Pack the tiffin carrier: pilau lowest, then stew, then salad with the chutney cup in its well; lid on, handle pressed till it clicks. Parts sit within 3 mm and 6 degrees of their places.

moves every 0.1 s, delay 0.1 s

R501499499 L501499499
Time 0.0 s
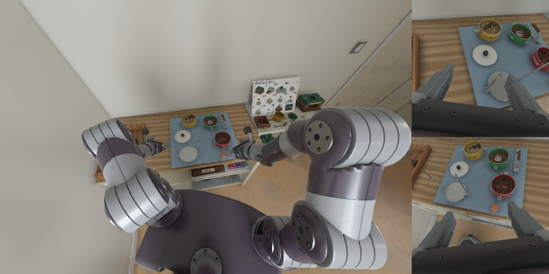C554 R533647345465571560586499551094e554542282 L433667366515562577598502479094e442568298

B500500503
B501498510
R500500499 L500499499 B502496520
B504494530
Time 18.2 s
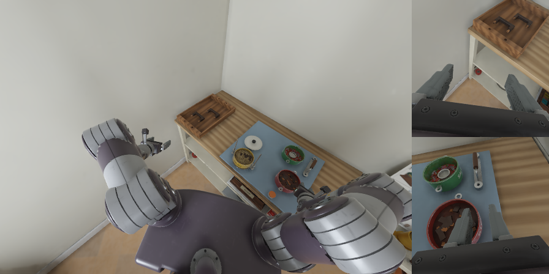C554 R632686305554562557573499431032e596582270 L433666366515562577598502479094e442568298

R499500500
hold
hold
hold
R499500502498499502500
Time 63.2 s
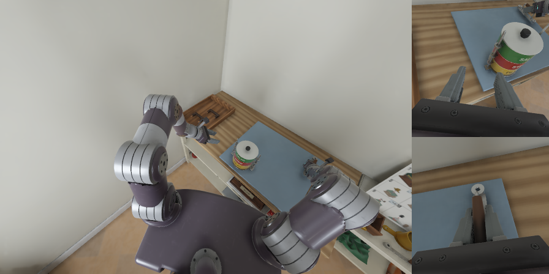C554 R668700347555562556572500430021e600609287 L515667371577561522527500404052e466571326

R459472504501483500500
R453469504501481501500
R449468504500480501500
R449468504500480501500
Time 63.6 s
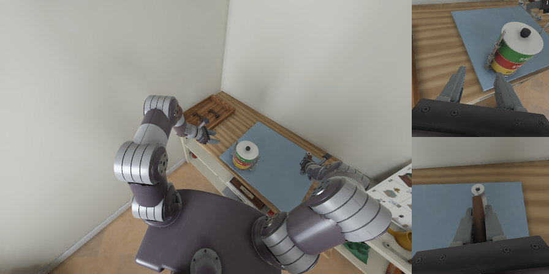C554 R651688348540562568586500449021e596593284 L515667371577561522527500404052e467571326

R449468504500480501500
R449467504501480501500
R448467504501480501500
R449468503500480501500
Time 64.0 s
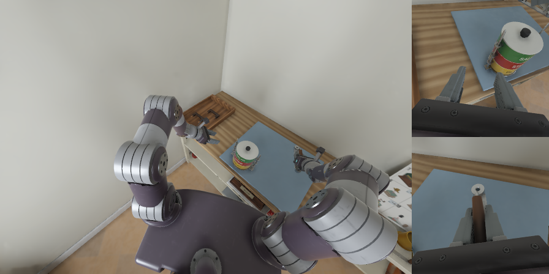C554 R629675350520562576597500475021e589579281 L515667371577561522527500404052e467571326

R449468502500479501500
R449468502500479501500
R449467501500480501500
R450468501501480501500
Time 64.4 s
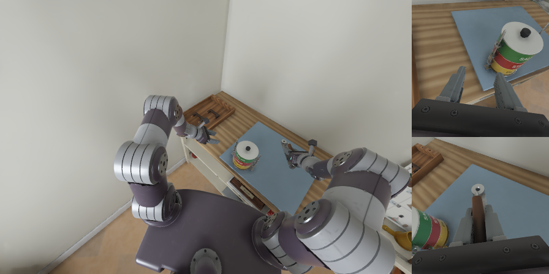C554 R608661351497562578600500504021e582566278 L515667371577561522527500404052e467571326

R453472501501480501500
R457476500500480500500
R462482499500480500500
R465487499500480501500
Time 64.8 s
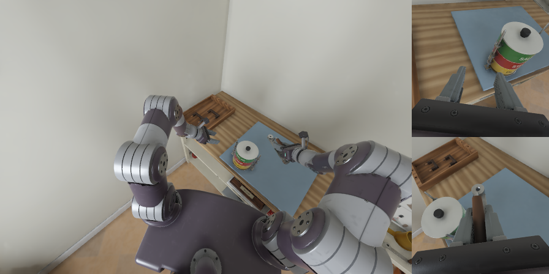C554 R590650351476562574595499532021e576559277 L515667371577560522528500404052e467571326

R458492499500482501500
R448496500500484501500
R444503500501484501500
R446510499501484501500
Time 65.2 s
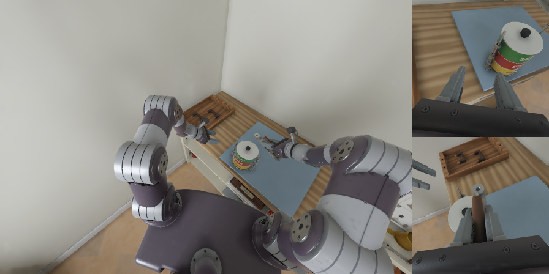C554 R570648352457562566584500554021e571558279 L515667371577561522528500404052e467571326

R457512499500486501500
R471511498500489500500
R485507498
hold
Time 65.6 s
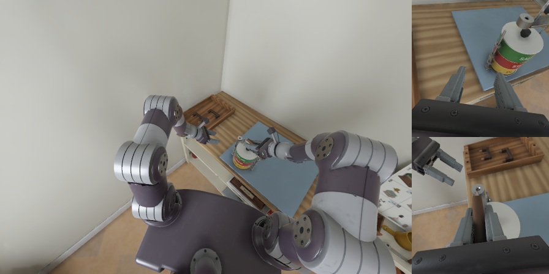C554 R554654351446562557573500569021e569560283 L515667371577561522528500404052e467571326

hold
hold
hold
hold
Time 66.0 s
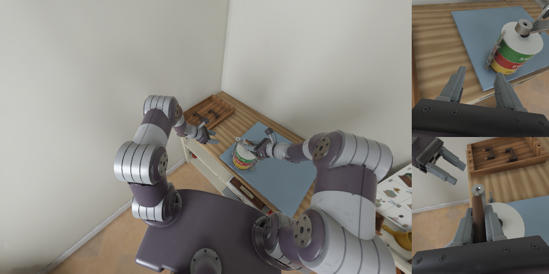C554 R554654351446562557573500569021e569561283 L515667371577560522528500404052e467571326

R504501509500499501500
R508503517
R509506516
R506508511
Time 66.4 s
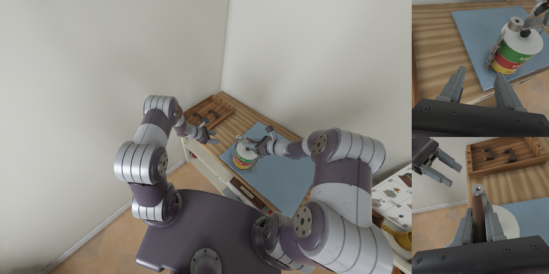C554 R556656357444561556572501570021e572564288 L515667371577561522528500404052e467571326

R503508504
R500508500
R499508498
R500507499
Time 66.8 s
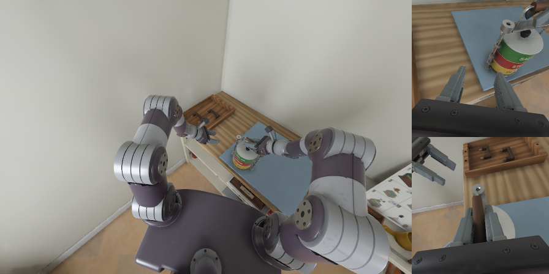C554 R557660358445561556572501569021e573567291 L515667371577560522528500404052e467571326

R500506500
R500506499
R500504498
hold
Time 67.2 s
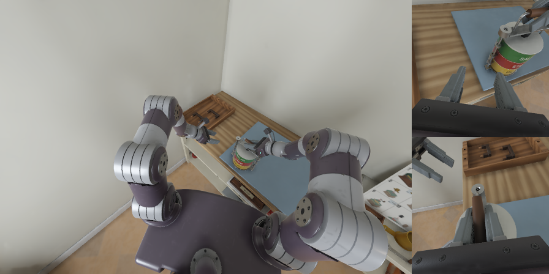C554 R557662358445561557572500570021e573569292 L515667371577560522528500404052e467571326

hold
hold
R500502499
R499504500
R499506500
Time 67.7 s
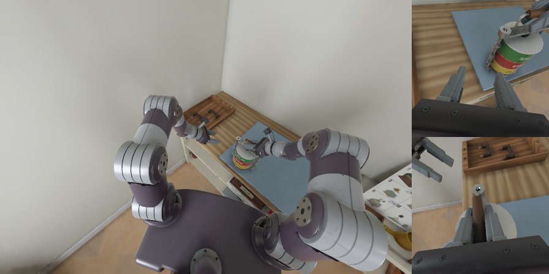C554 R557662359445561557572500570021e574569292 L515667372577560522528500404052e467571326

R499508500
hold
R499507500
R500502499
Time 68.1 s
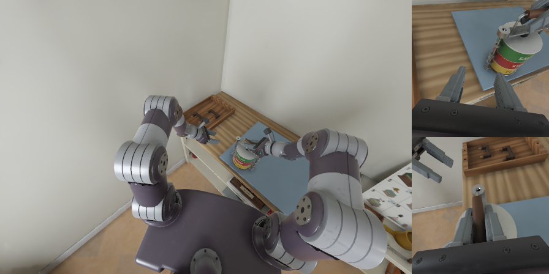C554 R557662360445561557572500570021e574569293 L515667372577560522528500404052e467571327

R501496498
R501495498
hold
hold
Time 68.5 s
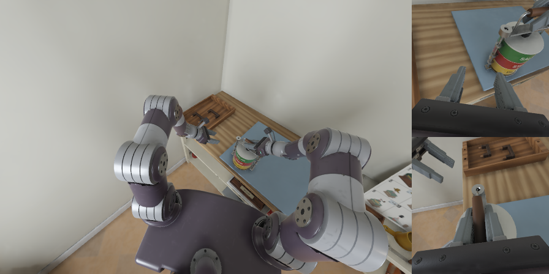C554 R557661358445561556572501570021e573568291 L515667371577561522527500404052e467571326

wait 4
R501499498
hold
hold
R501497498
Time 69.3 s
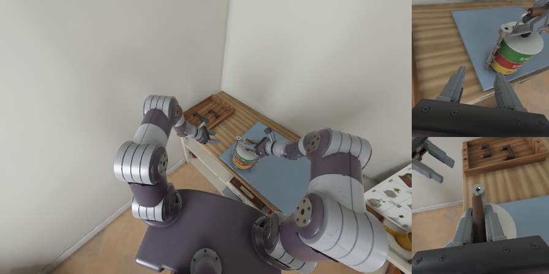C554 R557661358445561556572501570021e573568291 L515667371577560522528500404052e467571326

R501496498
R501496498
hold
hold
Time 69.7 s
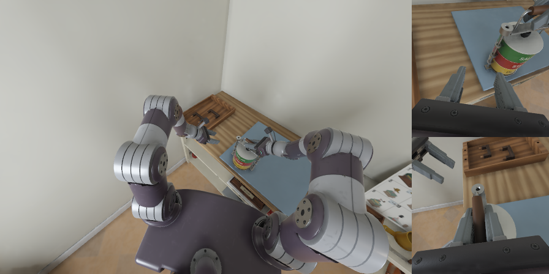C554 R557661358445561556572501569021e573567291 L515667371577560522528500404052e467571326

hold
R501494498
R501490498
R500489499
R499491499
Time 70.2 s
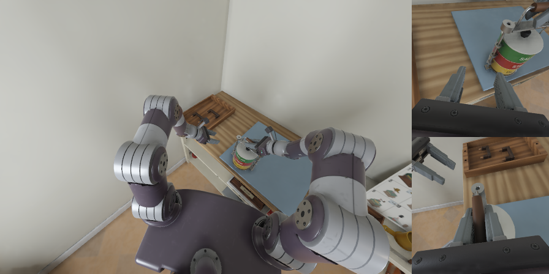C554 R557658358445561557572501569021e572565289 L515667371577560522528500404052e467571326

R499494499500499500500
hold
hold
hold
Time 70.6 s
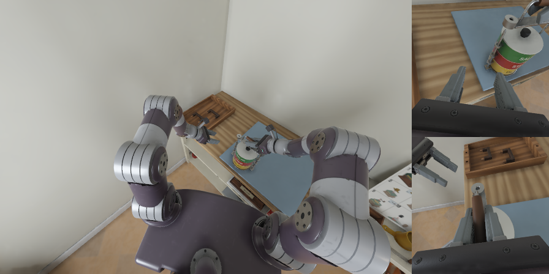C554 R557656358444561556571501570021e572564289 L515667371577560522528500404052e467571326

R500503499499500498500
R500506499498500497500
R500507500
R500506500
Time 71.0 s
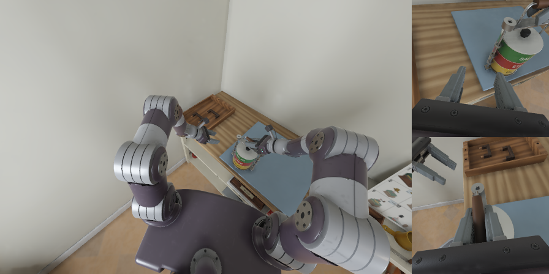C554 R557658358446564555571500570021e572565290 L515667371577560522528500404052e467571326

R499506499
R499506498
R500507498
R501506499
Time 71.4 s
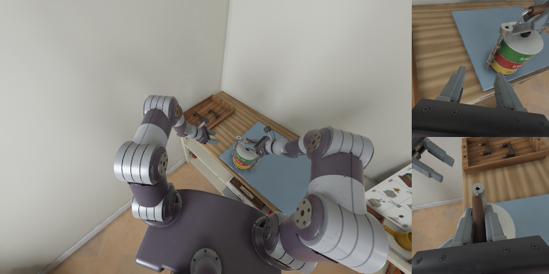C554 R557661358446564555571500570021e573567291 L515667371577560522528500404052e467571326

hold
hold
hold
R500503499
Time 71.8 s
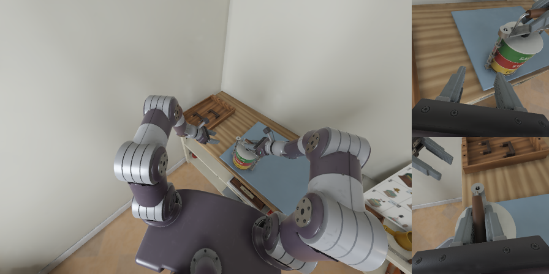C554 R558662358446564555571500570021e573568292 L515667371577560522528500404052e467571326

R499506500
R499508500
R499510501
R499511501
